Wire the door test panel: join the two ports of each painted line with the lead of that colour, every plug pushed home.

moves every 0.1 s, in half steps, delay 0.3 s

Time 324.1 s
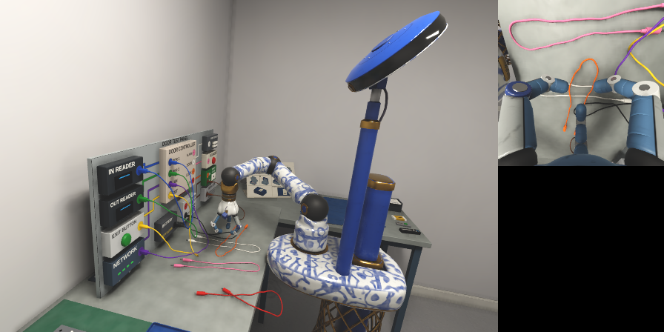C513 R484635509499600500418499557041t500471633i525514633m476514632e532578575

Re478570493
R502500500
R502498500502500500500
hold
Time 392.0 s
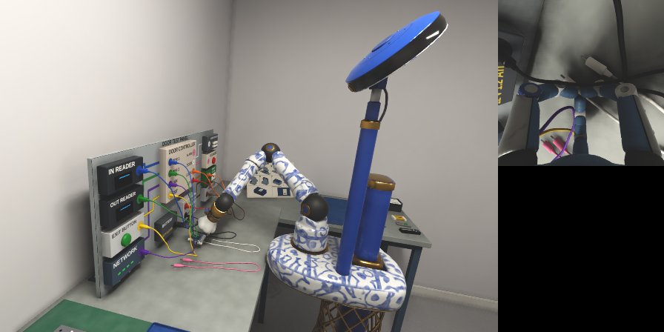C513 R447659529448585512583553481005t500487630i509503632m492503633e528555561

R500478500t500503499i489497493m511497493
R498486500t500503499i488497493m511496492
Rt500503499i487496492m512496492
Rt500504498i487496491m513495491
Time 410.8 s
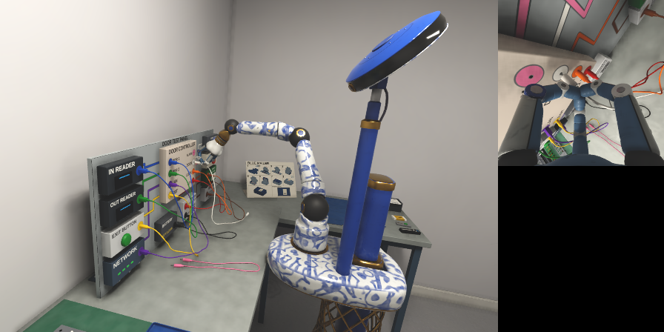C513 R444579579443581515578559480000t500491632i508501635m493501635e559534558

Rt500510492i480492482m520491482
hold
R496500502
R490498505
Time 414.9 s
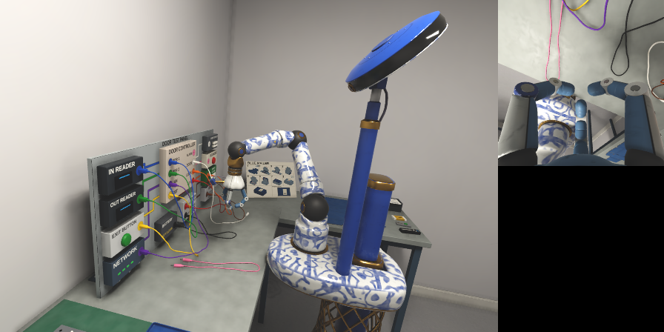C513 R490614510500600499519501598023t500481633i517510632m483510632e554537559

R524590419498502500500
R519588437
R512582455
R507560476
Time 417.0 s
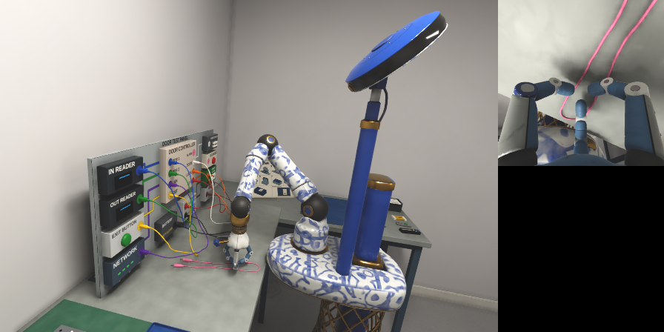C513 R498659485500600500507500600023t500481633i517510632m483510632e521544542

hold
hold
hold
R500502502500498500500
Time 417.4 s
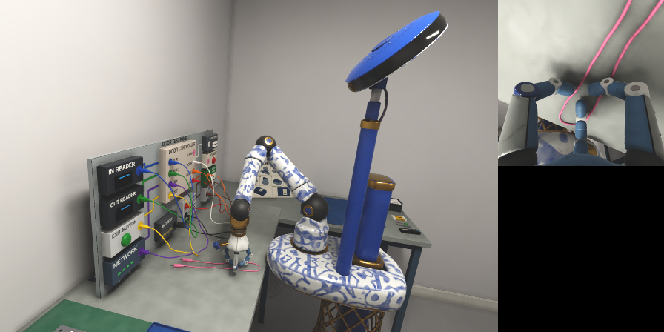C513 R498660485500600500507500600023t500481633i517510632m483510632e520544541

R500504502
R500504500
R500504498
R500504500
R500504500t500504499i498499500m502499500
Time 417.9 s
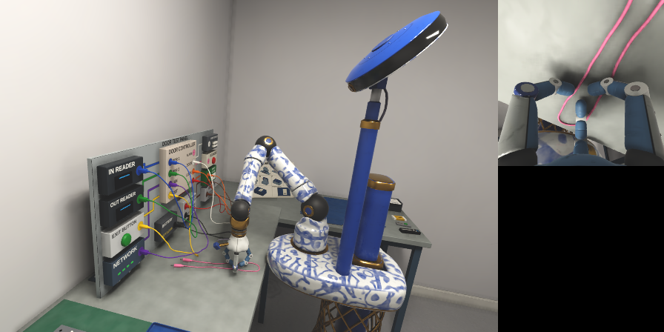C513 R498661485500600500506500600023t500481633i517510632m483510632e520544541

R500502500t500506499i496498500m504498500
Rt500506500
Ri496498500m504498500
Rt500503500i496498500m504497500
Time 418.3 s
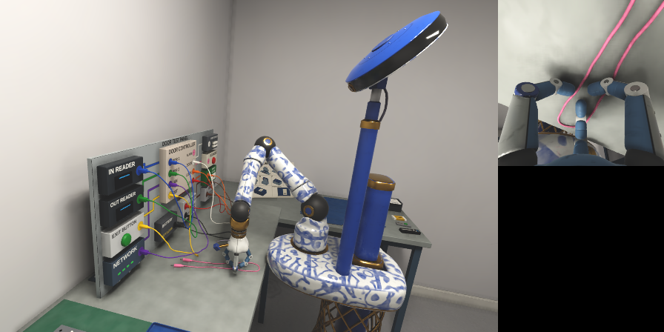C513 R498662485500600500506500600019t500484632i516509632m484509632e519545541

Rt500504500i496498500m504497500
Rt500504500i496497500m504497500
Rt500504500i496497500m504498500
Rt500504500i496497500m504498500
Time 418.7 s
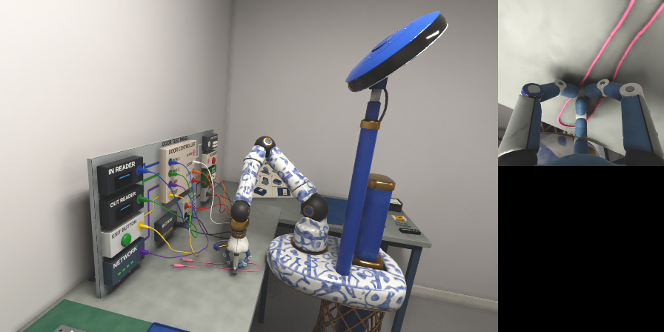C513 R498662485500600500506500600009t500489632i511507633m489506632e519545541

Rt500505500i496498500m504498500
R500502500t500505500i495498500m504497500
R500504500t500505500i495497500m505497500
R500506502t500500499i499499499m505496499
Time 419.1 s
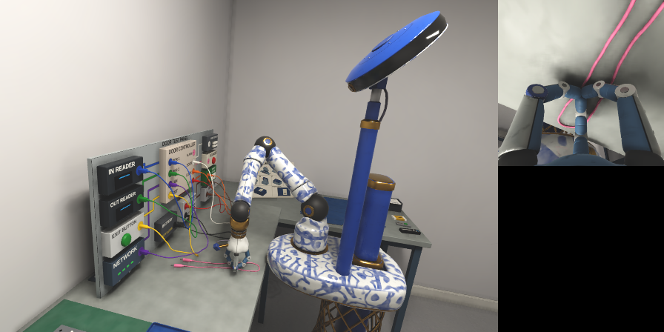C513 R498662485500600500506500600000t500493633i507504633m493504633e519545541

Rt500504497i495497496m504497496
Rt500506496i492496494m508496494
Rt500509495i490495493m510495492
hold
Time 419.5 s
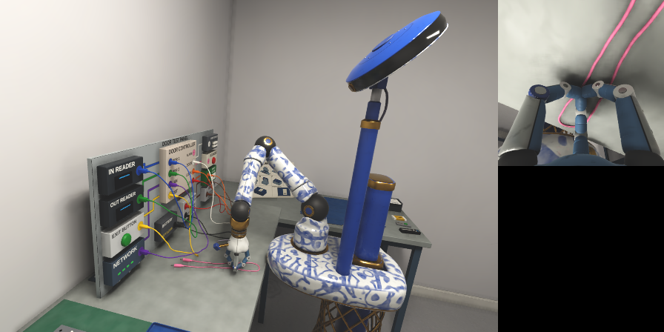C513 R498662485500600500506500600000t500493633i507504634m493503634e519545541

hold
R502494500
R502482502
R502470504
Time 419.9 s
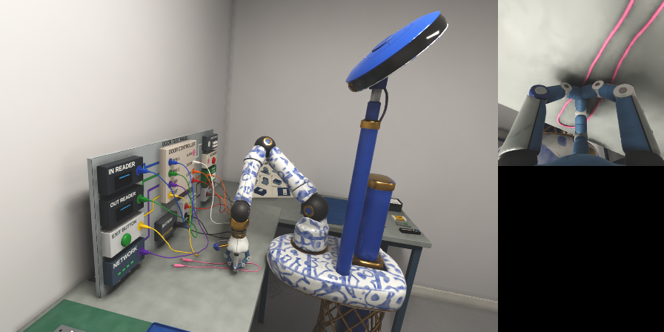C513 R498662485500600500506500600000t500495633i507503633m494504633e519545541

R502462506500498500500
R502448508500492500500
R505432510500488500500
R507418516500484500500
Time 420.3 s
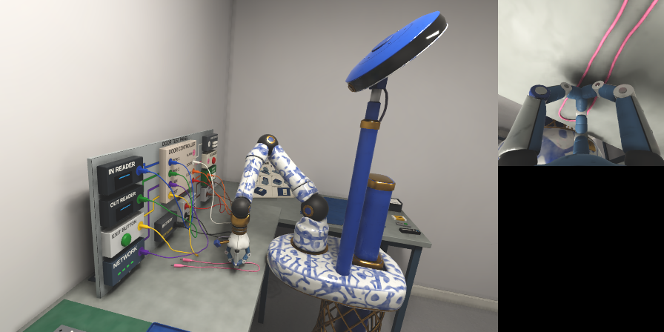C513 R498656486500600500506500600000t500495633i507504634m494505634e524541542

R509410522498482500500e570482540
R512408529498480498500t500503498i495497497m505496497e571492546
R514410535500480498500t500502498i495498497m504497497e569500546
R516414541500480500500
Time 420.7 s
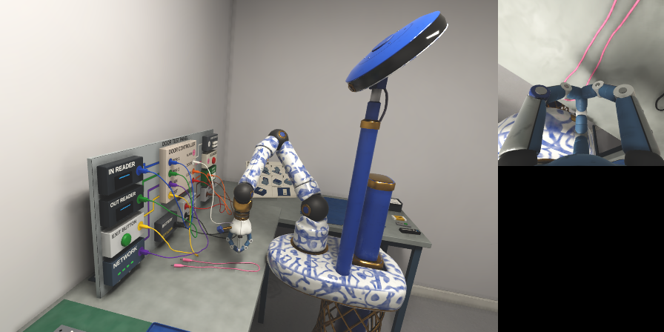C513 R499639489499600500495500600000t500495633i507504634m494505634e537536548

R519420549500480498500
R523432561500482498500
R528446571500482498500m504498497
R535464582502480498500i496498497
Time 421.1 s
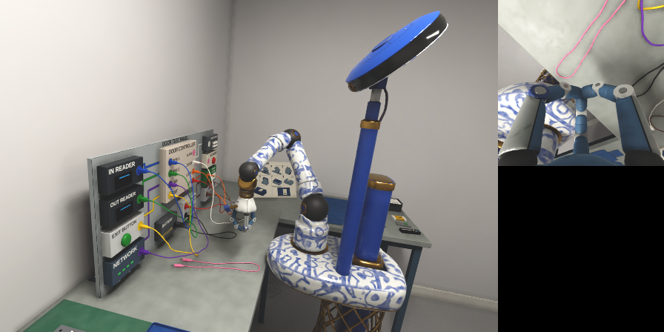C513 R503621498499600500480500598000t500494633i507504634m494504634e553537559

R537484588502480500500t500502498
R535504590502480500500i496499497
R535518590502480498500
R535530586502482498500i496499497m504498497
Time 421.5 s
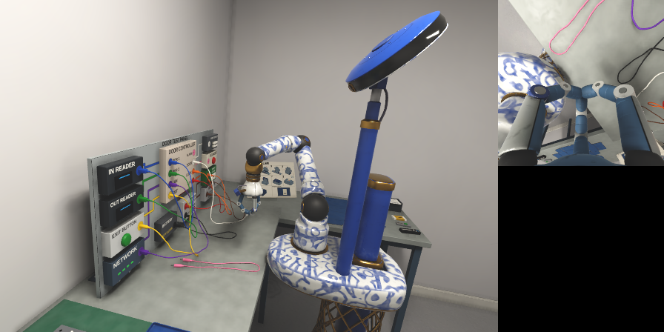C513 R510612514499600500466500594000t500494633i507504634m494505634e569547571

R535538584502482500500
R533544582502480500500
R532548580502480498500
R530550578502480500500
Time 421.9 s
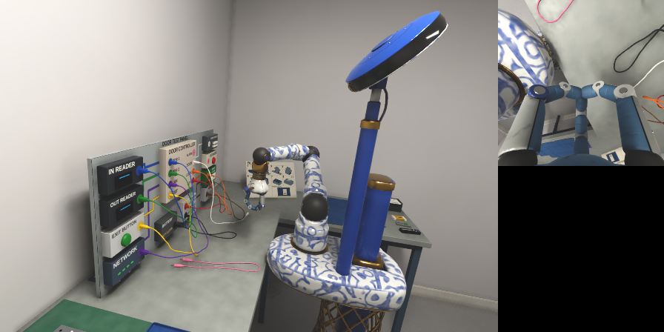C513 R517618533499600500453500588000t500494633i507504634m494505634e585561580

R530554578502480500500m503499497
R532556578502482500500t500502498
R530556576502482500500
R530556574502480500500e548560491
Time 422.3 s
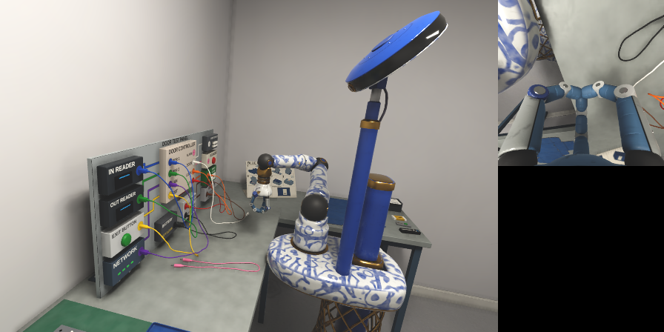C513 R524628550499600500441500580000t500494633i507504634m494505634e598576582

R530556574502480500500e547562489
R530556574502480500500
R530556576502480500500t500501499
R530558576502482500500
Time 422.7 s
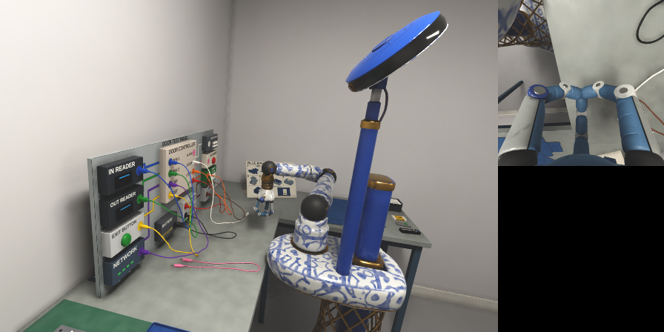C513 R530640567500600499430500571000t500494632i507505633m493505633e610589580

R530556574502482500500i497499497e529538486
R528552571502482500500
R525546563502484500500
R521538553502486500500e514524491
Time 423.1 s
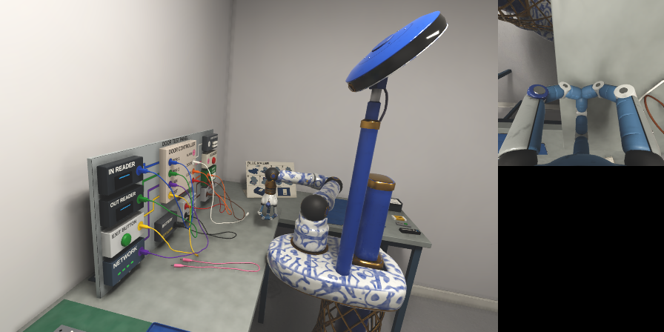C513 R537652583500600499421500561000t500494632i507505633m493505633e618598577

R516528543502490500500
R512520529
R507512518
R504506508t500495500i502502499m498501499
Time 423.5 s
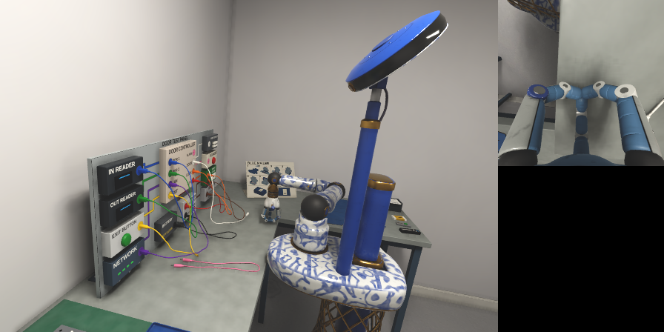C513 R541660595500600499415500552000t500494632i507505633m493505633e620603575

R500502502502500500500t500484502i512508500m488507500
R500500500t500477500i518511500m482511500
Rt500481500m483509500
Rt500490499m490505500
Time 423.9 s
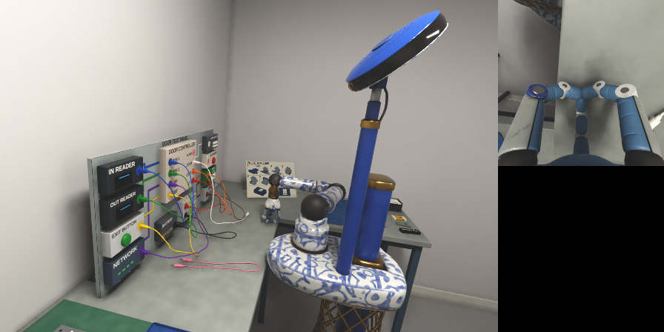C513 R542661597500600500415500552002t500491632i508505632m493506632e620603575

Ri504502500
Ri501500500
Rt500501500
hold
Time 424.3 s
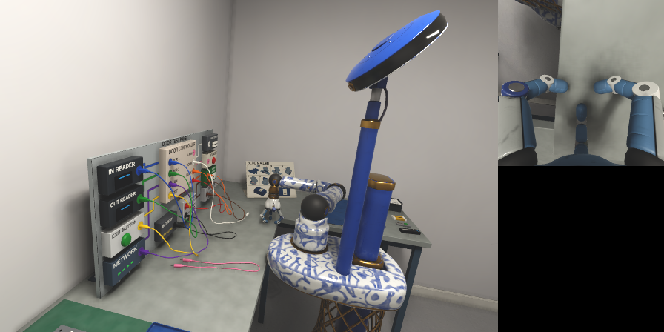C513 R542661597500600500415500552043t500470632i525516633m475515632e621603574

hold
Rt500501500i499499500m500499500
hold
R500494500
R500488500
R500474500
R498460500e498486502
R498440500e496476504
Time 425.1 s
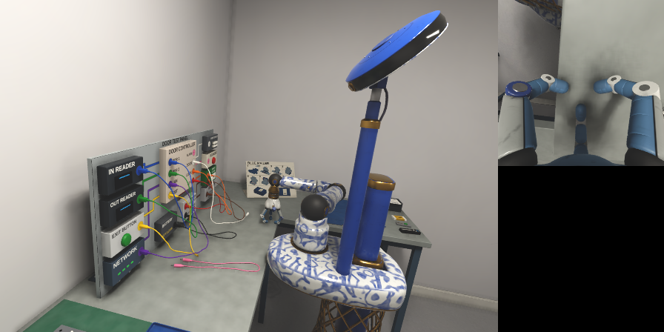C513 R542661597500600500415500552041t500472632i524515632m475514632e621602575

R500426500
R500420500
R500424500e496460500
R500442500
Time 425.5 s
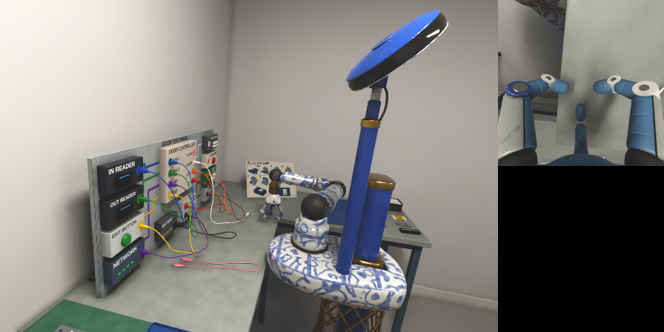C513 R542650597500600500415500552041t500472632i524514632m475514632e620596575

R500462502e500464496
R500480502e502464494
Re504476494
R500498500
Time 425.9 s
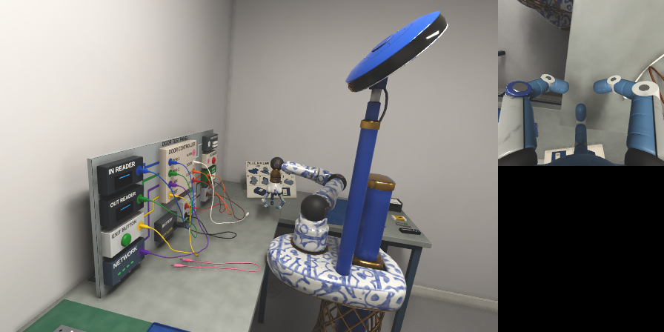C513 R542636597500600501415500552041t500472632i524514632m475514632e619588575

hold
hold
hold
R498484496t500505500i496497500m504498500
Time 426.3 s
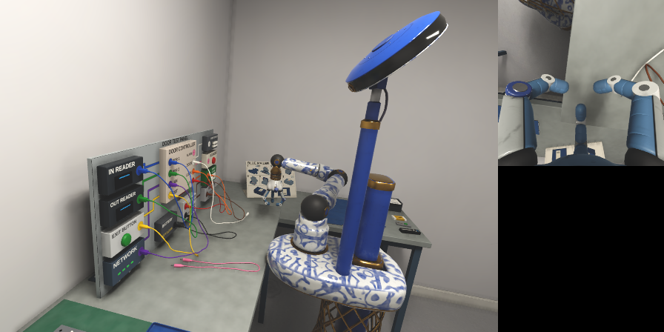C513 R542634597500600500415500552041t500472632i524514632m475514632e619584574

R495464486
R486446461500508500500i496497500m504498500
R476438431500516500500t500503500i496498500m504498500
R469444408500524500500i496498500m504498500
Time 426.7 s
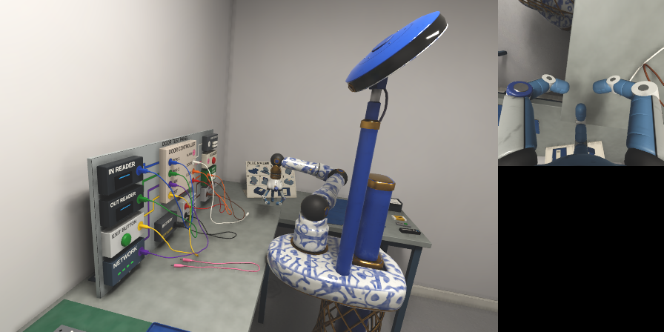C513 R542631596500600500415500552035t500475632i522513633m477513632e619582574

R464458394498530500500t500503500m504498500
R460472386498532500500t500503500e472450498
R460482384498534500500t500504498i493496496m507496496
R459490382496536500500t500501500i499500500m501499500
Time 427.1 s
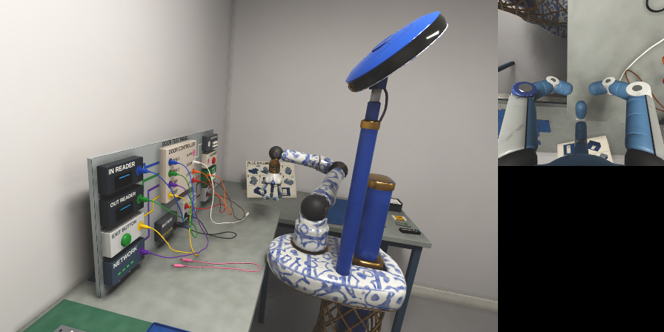C513 R536619578500600501425499566026t500478632i518510632m482511632e616570572

R459494380496538500500t500503498i495497497m505497497
R459500382496540500500t500499501i503501502m497501502
R457506382496540500500
R459512382498540500500i503502502m497502502
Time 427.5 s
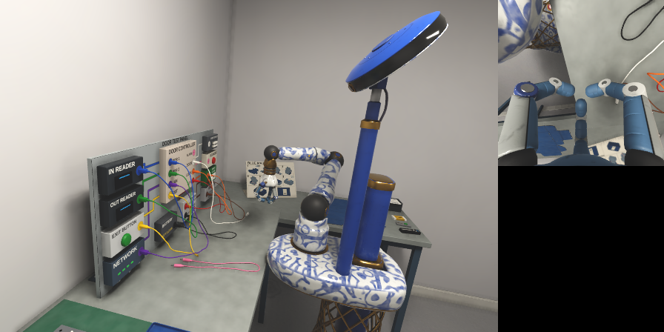C513 R528617556500600501441499581019t500481632i514508631m486508631e609561571

R459518382498540502500e416424461
R459522382496538502500e411424447
R460526384496538502500e404426433
R460534386496538502500e399432417
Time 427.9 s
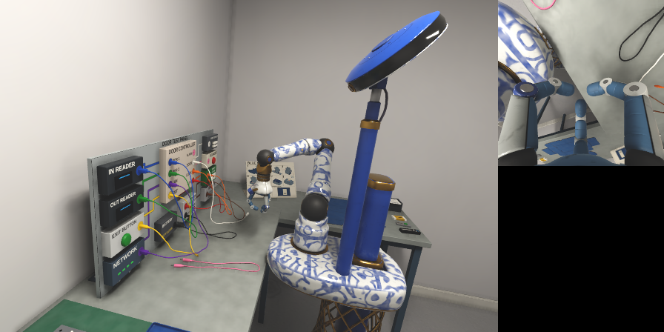C513 R519620527500600502471499596022t500480632i516509632m484509632e589540564

R462542388498536500500e400438401
R464552396498532502500e397460408
R465560404498530502500e397478416
R472568423496526502500
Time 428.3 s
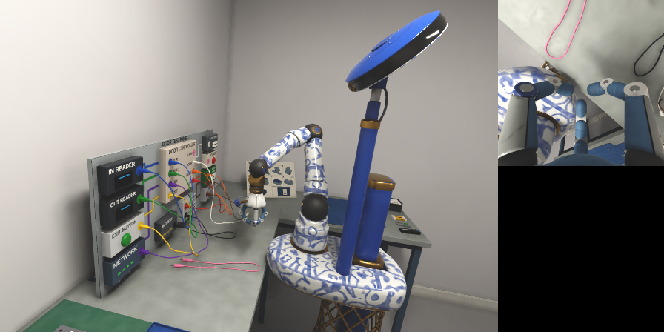C513 R511627503501600501498499600022t500480632i516510632m484510632e567525545

R479572443498520502500
R488560467498512502500
R495540486
R500520496
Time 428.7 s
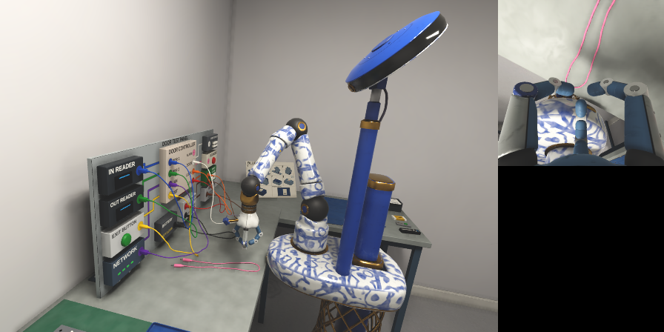C513 R505641486501600501517499598022t500480632i516510632m484510632e545523529

hold
hold
hold
R498512500
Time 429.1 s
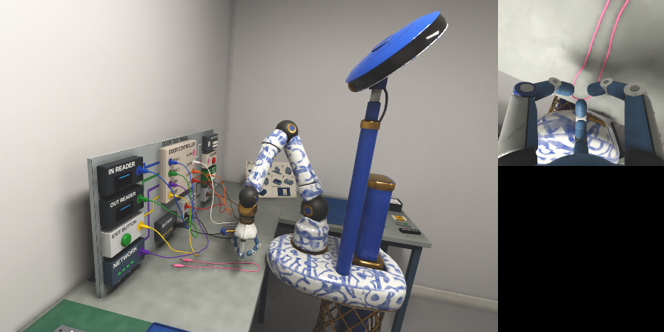C513 R504647484500600500519500598022t500480632i516510632m484510632e539525527

R498526498
R498538498
R498544498500502500500
R500540498
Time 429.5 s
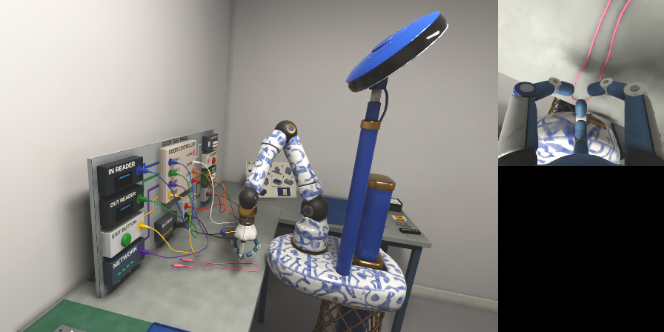C513 R504650484500600500519500598022t500480632i516510632m484510632e536526527

R500532500502500500500
R500522500
R500514500
hold
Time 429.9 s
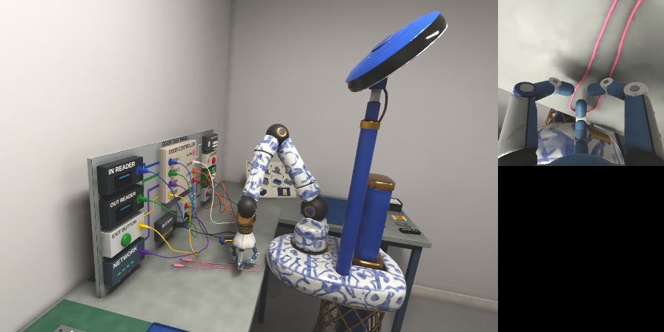C513 R504658484500600500520500598022t500480632i516510632m484510632e528530525

R502502500
R500500500
hold
hold
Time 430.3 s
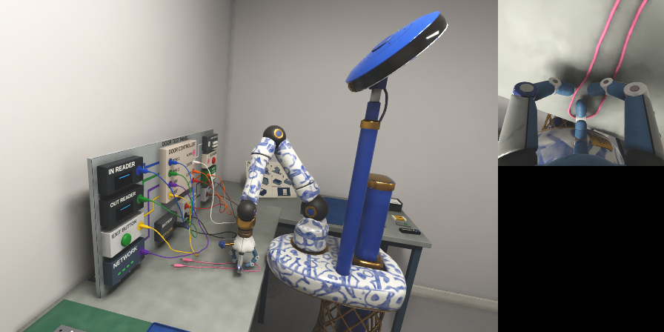C513 R504660484500600500520500598022t500480632i516510632m484510632e527531524

hold
R500500500
R500502500
R500504500
R500504500
R500504500
R500504500
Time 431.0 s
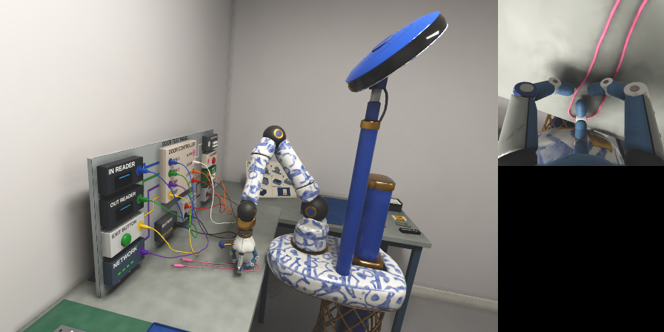C513 R504661484500600500520500598022t500480632i516510632m484510632e526531524

R500504500t500505500i496497500m504497500
hold
Rt500505500
Rt500504500i496498500m504498500
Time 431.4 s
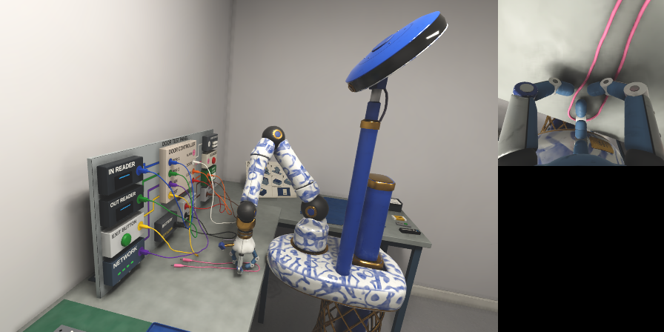C513 R504661484500600500520500598022t500480632i516510632m484510632e525532524

Rt500504500i496498500m504498500
Rt500504500i496498500m504498500
Rt500504500i496498500m504498500
Rt500504500i496498500m504498500
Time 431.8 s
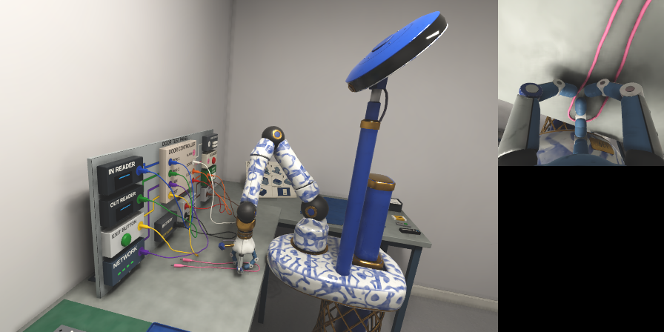C513 R504662484500600500520500598011t500487632i512507633m488507633e525532524

Rt500504500i496498500m504498500
R500502500t500505500i496497500m504497500
R502504500t500501499i498499498m502499498
R502504502t500503498i495497496m505497496
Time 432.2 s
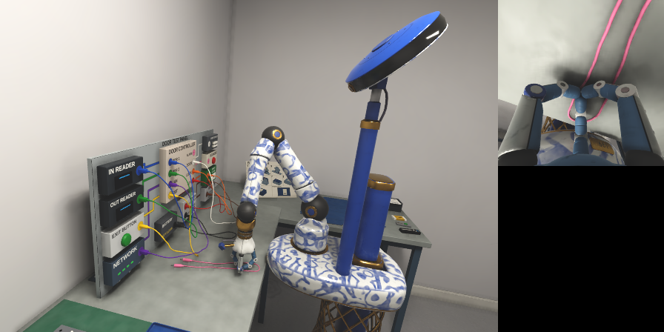C513 R504662484500600500520500598001t500491632i507504633m492504633e525532524

Rt500505497i492495494m508495494
R500504502t500506497i491495494m509495494
hold
hold
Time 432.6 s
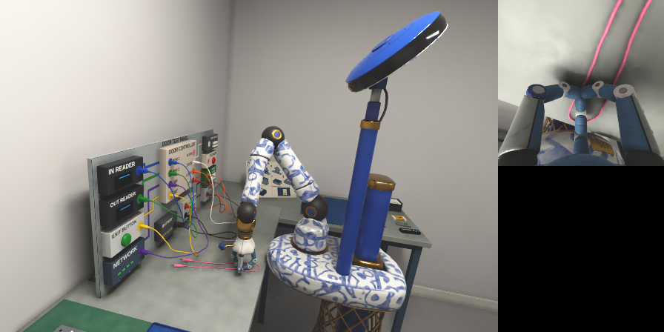C513 R504662484500600500520500598000t500493632i507504633m494504633e525532523

R500502502
R502492502
R504480504
R504466508498496500500
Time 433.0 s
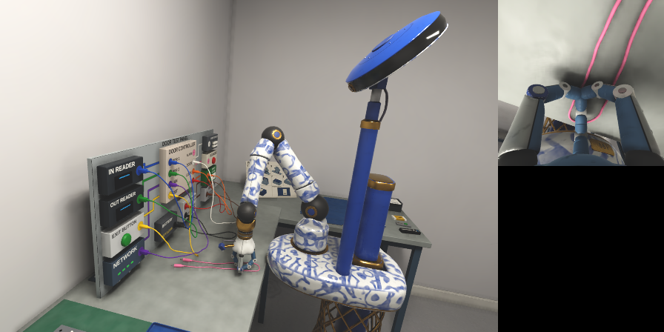C513 R504662484500600500520500598000t500494632i506503633m495503632e525532524

R505460510
R502474506500496500500
hold
R498500500500500498500
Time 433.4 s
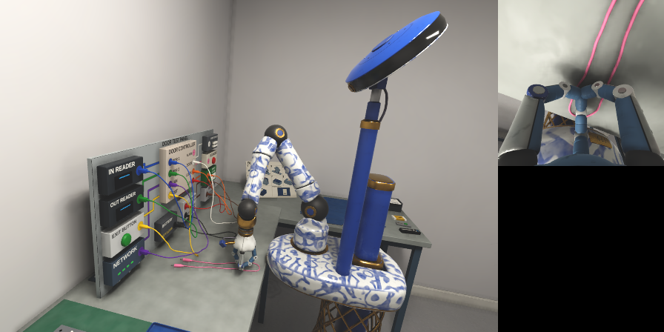C513 R504657485500600499518501598000t500493632i506503633m495504633e532528526

hold
Rt500504498i494497496m505497496
R500498500t500501499i497498497m502499498
R500484498t500498499i501500498m499501498
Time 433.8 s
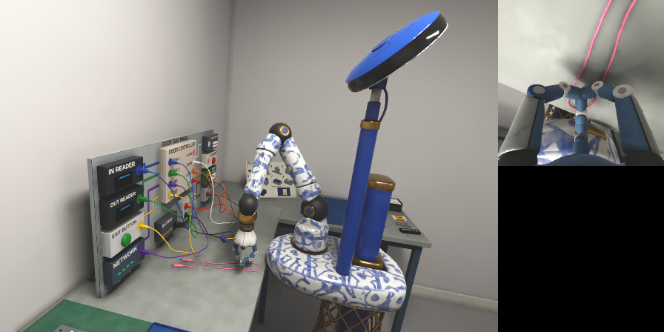C513 R504655485500600500517500598000t500493632i506503633m495504633e532528527

R500470496t500492500i507503499m493504499
R498466496500504500500t500488500i510506499m490506500
R498468496500506500500
R498480496
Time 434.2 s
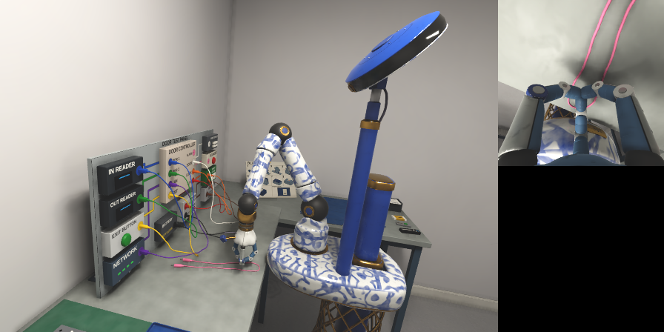C513 R504653485500600500517500598000t500492632i507504633m493504632e535527527

hold
Rm499500500
hold
hold
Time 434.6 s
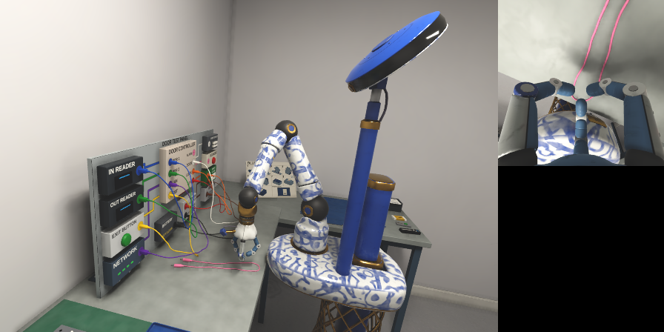C513 R504647484500600500520500598022t500481632i516509632m484510633e539525527

hold
R500510502500498502500
R500524502500494502500
R498538500500490500500
R498546498500490500500
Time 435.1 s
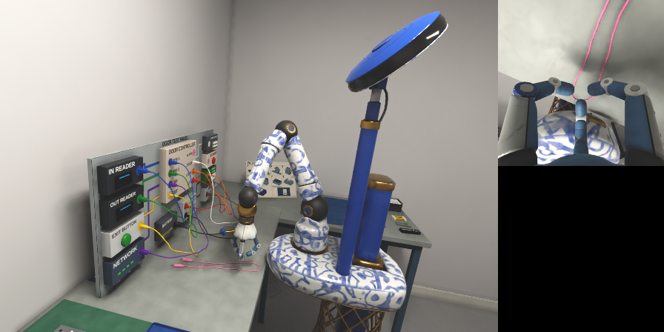C513 R504648484500600500520500598023t500480632i517510632m484510633e538525527

R500542500500492500500
R502532500500494500500
R502522500
R500514500
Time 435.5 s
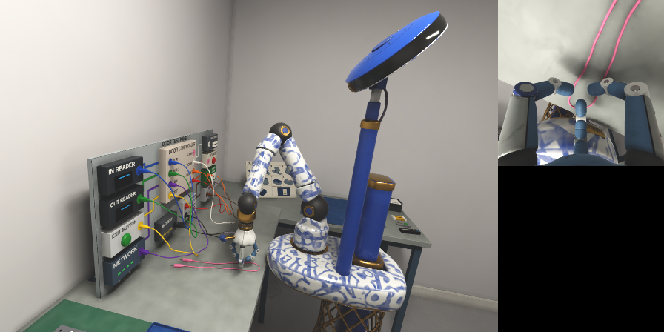C513 R504656484500600500513500599023t500480632i517510632m484510633e530530526

R500506500
hold
hold
R500502500
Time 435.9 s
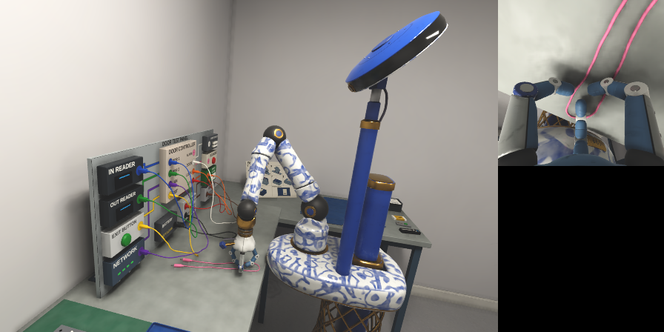C513 R504660484500600500511500599023t500480632i517510632m484510633e527531526

R500504500502498500500
R500504500
R500504500
R500506500
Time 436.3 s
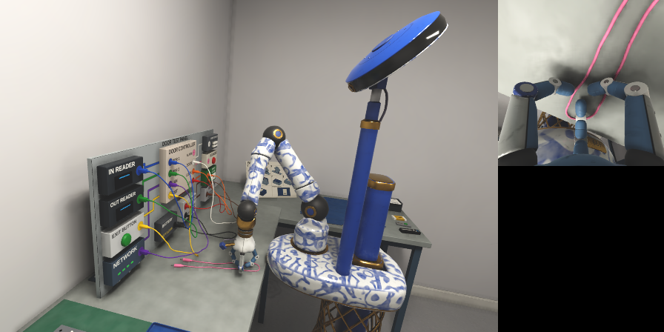C513 R504661484500600500511500599023t500480632i517510632m484510633e526532525

R500506500
R500504500
hold
hold
